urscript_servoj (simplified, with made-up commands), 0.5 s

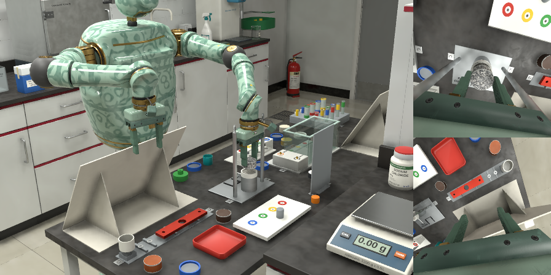R joints 109 57 -103 94 130 -105 84, 502 -341 277, 0 0 -100, -25 -97 0, 67. L joints 94 3 -116 52 127 -80 70, 580 52 122, 0 0 -100, -1 -100 0, 47. Torso joints 341. Base. Camera 1520 -1208 794, -63 69 -35, 75 66 -3
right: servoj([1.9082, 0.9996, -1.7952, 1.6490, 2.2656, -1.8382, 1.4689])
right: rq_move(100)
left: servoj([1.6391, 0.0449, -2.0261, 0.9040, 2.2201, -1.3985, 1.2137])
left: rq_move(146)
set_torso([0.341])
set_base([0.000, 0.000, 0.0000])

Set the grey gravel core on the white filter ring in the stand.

right: servoj([1.9088, 1.0009, -1.7950, 1.6477, 2.2665, -1.8396, 1.4673])
left: servoj([1.6146, 0.0416, -2.0270, 0.8884, 2.2014, -1.3820, 1.2022])
left: rq_move(176)
set_base([0.000, 0.000, -0.0001])
